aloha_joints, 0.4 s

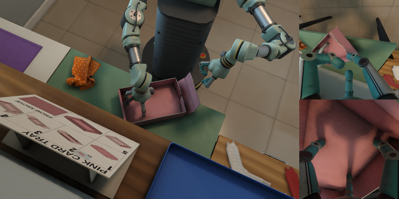R joints 91 3 -108 36 -104 96 -25, 659 -89 15, 0 -1 -100, -89 -46 0, 133, tips 0 -73 146, 63 36 146, -66 39 145. L joints 81 45 -61 103 -125 109 134, 531 175 159, 20 -36 -91, -34 85 -40, 9, tips 0 0 147, 16 -10 109, -16 -9 108. Torso joints 253. Base. Camera 1122 56 1191, -38 -8 -92, -28 96 3
[1.410, 0.778, -1.067, 1.802, -2.175, 1.895, 2.343, 0.07, 0.000, 0.000, 0.147, 0.016, -0.010, 0.109, -0.016, -0.009, 0.108, 1.582, 0.052, -1.889, 0.623, -1.815, 1.670, -0.441, 0.93, 0.000, -0.073, 0.146, 0.063, 0.036, 0.146, -0.066, 0.039, 0.145, 0.253, 0.000, 0.000, 0.000]

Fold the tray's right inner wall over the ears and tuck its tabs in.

[1.411, 0.776, -1.069, 1.795, -2.175, 1.895, 2.340, 0.28, 0.000, 0.036, 0.155, 0.035, -0.020, 0.138, -0.035, -0.020, 0.138, 1.557, 0.043, -1.890, 0.596, -1.812, 1.658, -0.459, 0.83, 0.000, -0.073, 0.146, 0.063, 0.033, 0.148, -0.057, 0.032, 0.148, 0.253, 0.000, 0.000, 0.000]
